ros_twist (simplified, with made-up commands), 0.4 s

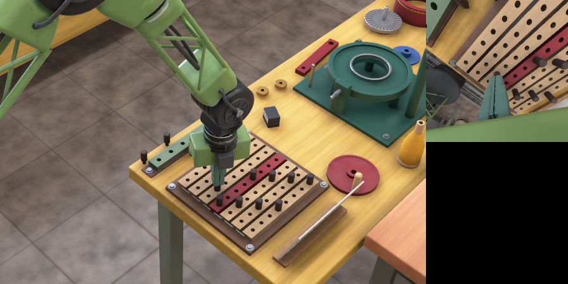R 805 -150 42, 1 0 -100, 87 -50 1, 0. Camera 75 -783 1134, 53 47 -71, 69 -72 4

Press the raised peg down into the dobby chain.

twist: {linear: {x: 0.001, y: 0.001, z: 0.034}, angular: {x: 0.00, y: 0.01, z: 0.00}}
gripper: {position: 0.024}
